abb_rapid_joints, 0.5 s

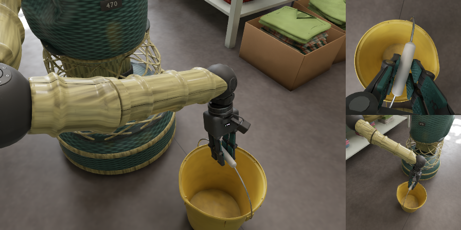R joints 89 13 66 113 62 73 110, 590 133 387, 28 -1 -96, -3 -100 0, 23. Torso joints 274. Camera 927 -230 1044, -60 35 -72, 51 86 0
MoveAbsJ [88.6,13.0,65.9,112.8,62.1,72.7,109.7], vmax, fine, tool0;
g_MoveTo 23.4;
Set_torso [273.8];

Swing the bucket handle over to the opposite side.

MoveAbsJ [82.2,31.7,65.2,121.2,45.0,52.4,111.5], vmax, fine, tool0;
